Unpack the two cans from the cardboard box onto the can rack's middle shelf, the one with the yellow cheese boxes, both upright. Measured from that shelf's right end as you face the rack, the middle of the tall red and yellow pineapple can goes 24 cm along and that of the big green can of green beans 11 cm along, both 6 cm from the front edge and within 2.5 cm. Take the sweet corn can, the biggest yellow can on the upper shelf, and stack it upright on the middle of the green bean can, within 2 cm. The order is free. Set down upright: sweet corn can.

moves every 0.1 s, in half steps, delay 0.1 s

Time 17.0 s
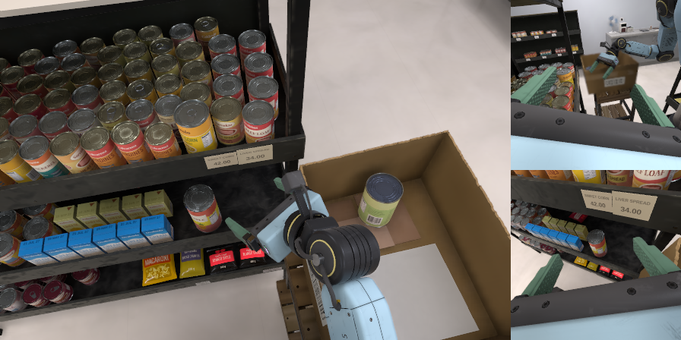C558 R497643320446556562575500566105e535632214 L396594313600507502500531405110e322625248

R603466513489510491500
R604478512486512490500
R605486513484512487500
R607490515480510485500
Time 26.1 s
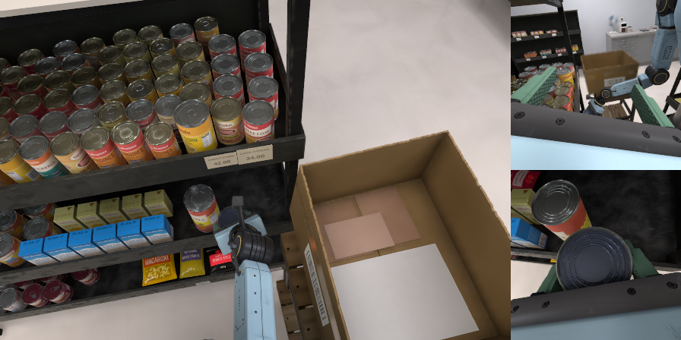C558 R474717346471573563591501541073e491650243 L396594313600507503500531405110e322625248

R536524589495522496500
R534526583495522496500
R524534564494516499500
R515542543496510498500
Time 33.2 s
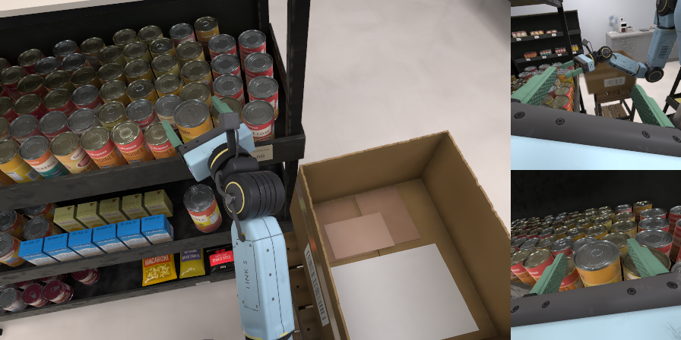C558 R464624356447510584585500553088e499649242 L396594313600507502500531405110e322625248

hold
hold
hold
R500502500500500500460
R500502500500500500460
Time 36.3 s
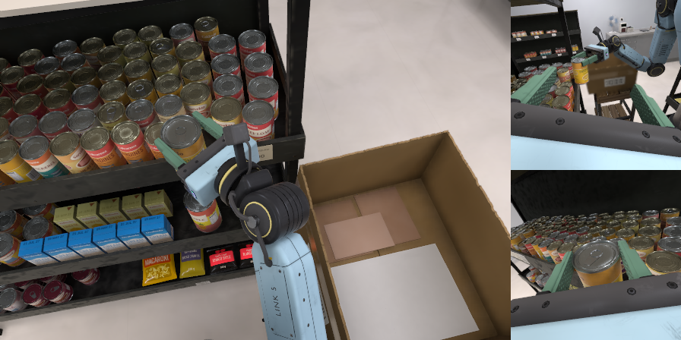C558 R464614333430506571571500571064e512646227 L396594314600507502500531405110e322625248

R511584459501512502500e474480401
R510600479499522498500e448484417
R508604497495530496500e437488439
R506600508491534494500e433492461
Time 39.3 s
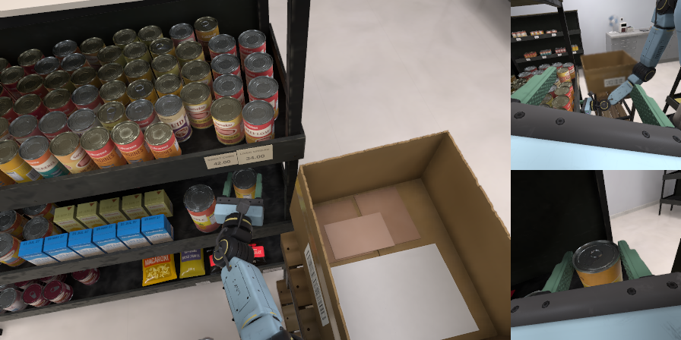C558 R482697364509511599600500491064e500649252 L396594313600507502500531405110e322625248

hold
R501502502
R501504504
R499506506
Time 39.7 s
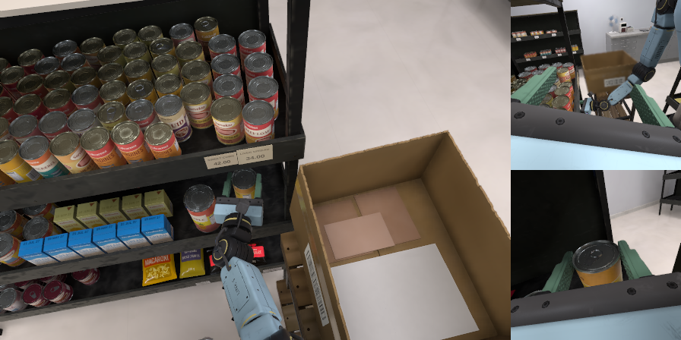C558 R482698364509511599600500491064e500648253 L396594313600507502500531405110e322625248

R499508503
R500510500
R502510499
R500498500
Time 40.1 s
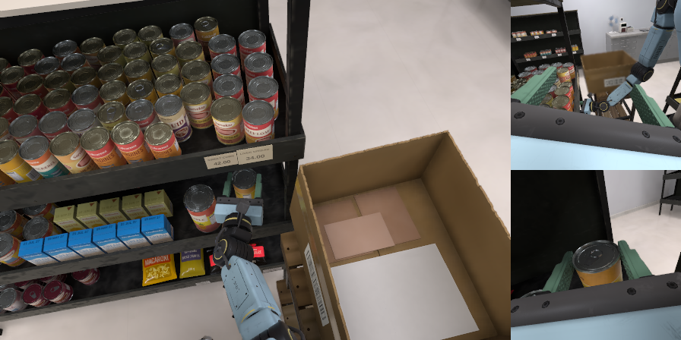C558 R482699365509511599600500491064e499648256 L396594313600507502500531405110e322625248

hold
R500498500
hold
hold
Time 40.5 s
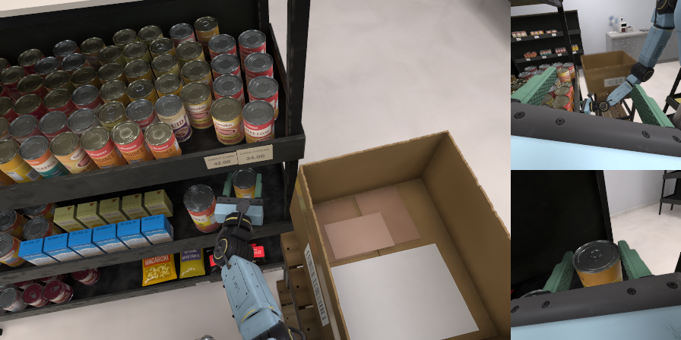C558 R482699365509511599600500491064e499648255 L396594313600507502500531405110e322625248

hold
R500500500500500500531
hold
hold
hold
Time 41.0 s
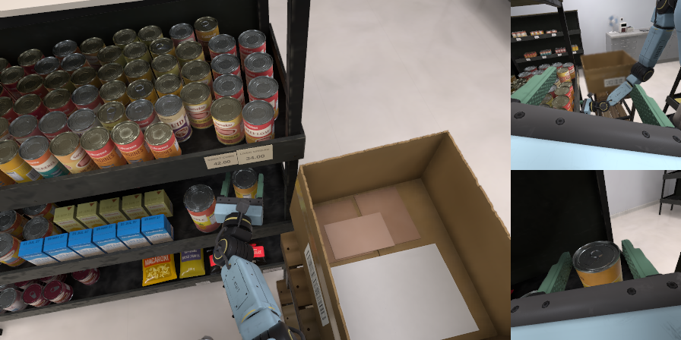C558 R482699365509511599600500491088e499648255 L396594313600507502500531405110e322625248

hold
hold
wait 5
R503500501
hold
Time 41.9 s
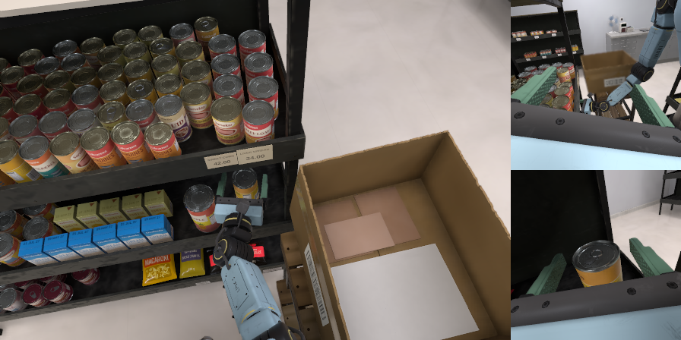C558 R482699365509511599600500491095e500648255 L396594313600507502500531405110e322625248

R500500500
hold
R499500498
R498500482
R497498463
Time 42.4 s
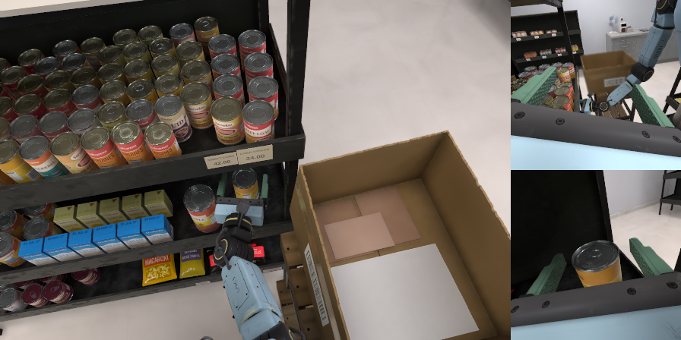C558 R482699362509511599600500491095e500648253 L396594314600507502500531405110e322625248

R495498446
R493498432
R488500421
R483500417
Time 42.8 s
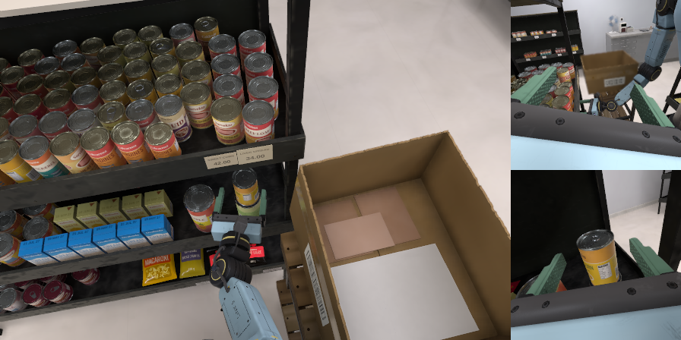C558 R480698349509511599600500491095e502649240 L396594313600507502500531405110e322625248

R478498425
R479500437
R482500452
R486500466
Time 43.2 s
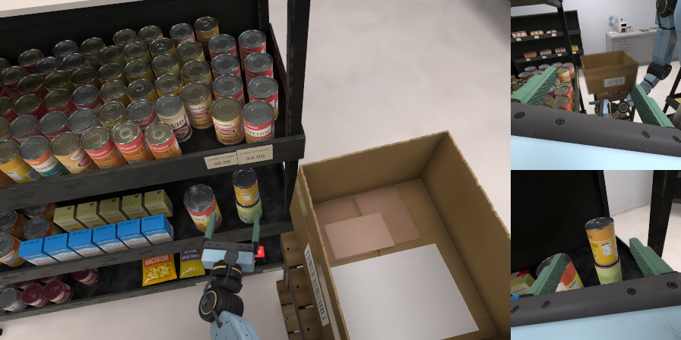C558 R476698334509511599600500491095e502648229 L396594313600507502500531405110e322625248

R492500481
hold
hold
hold
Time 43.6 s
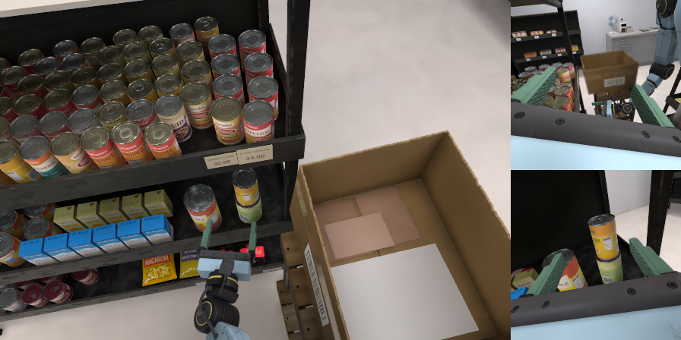C558 R475698332509511599600500491095e502648227 L396594313600507502500531405110e322625248

hold
hold
hold
hold
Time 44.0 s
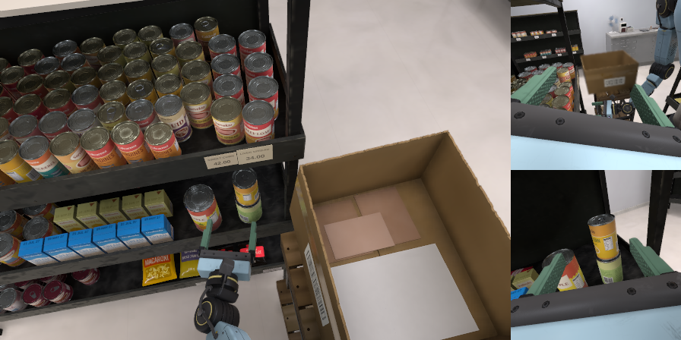C558 R475698332509511599600500491095e502648227 L396594313600507502500531405110e322625248

hold
hold
hold
hold
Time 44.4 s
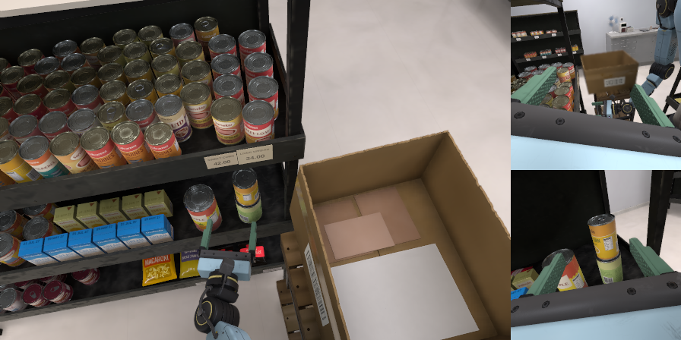C558 R475698332509511599600500491095e502648227 L396594313600507502500531405110e322625248

done
